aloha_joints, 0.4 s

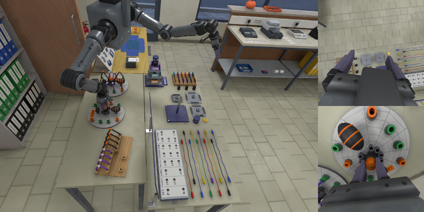R joints 3 80 -100 129 11 -48 -88, 12 -323 93, 0 0 -100, -15 -99 0, 29. L joints 68 -8 -16 52 -3 -92 21, 775 92 521, 50 6 -87, 4 -100 -5, 94. Torso joints 609. Base. Camera 581 -1140 1133, -11 68 -73, 97 24 8
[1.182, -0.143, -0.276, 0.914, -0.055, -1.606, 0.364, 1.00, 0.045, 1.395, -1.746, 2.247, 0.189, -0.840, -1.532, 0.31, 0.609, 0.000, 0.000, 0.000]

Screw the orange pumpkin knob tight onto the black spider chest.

[1.183, -0.143, -0.276, 0.913, -0.055, -1.606, 0.364, 1.00, 0.021, 1.397, -1.719, 2.246, 0.187, -0.838, -1.218, 0.00, 0.609, 0.000, 0.000, 0.000]
